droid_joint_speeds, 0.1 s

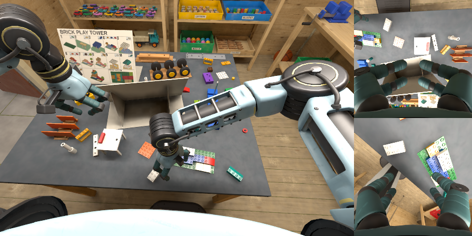R joints 89 5 -110 111 -93 75 -34, 277 32 936, -6 -9 -99, 76 -65 1, 75, tips 18 -46 131, 19 46 131, -19 45 131, -19 -46 131. L joints 79 77 -62 129 -81 102 142, 363 276 1121, 2 -3 -100, 2 100 -3, 20, tips 19 18 109, 19 -18 108, -19 -18 108, -19 18 108. Torso joints 778. Base. Head 4 56. Camera 124 8 1466, 56 4 -83, 7 -100 0

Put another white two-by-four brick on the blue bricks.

[-0.33, -0.56, -0.20, -0.66, -0.16, -0.13, -0.41, 0.33, 0.000, 0.000, 0.000, 0.000, 0.000, 0.000, 0.000, 0.000, 0.000, 0.000, 0.000, 0.000, 0.01, 0.01, 0.02, -0.03, 0.01, 0.02, -0.03, 0.81, 0.000, 0.000, 0.000, 0.000, 0.000, 0.000, 0.000, 0.000, 0.000, 0.000, 0.000, 0.000, 0.000, 0.000, 0.000, 0.00, 0.00, 0.00]
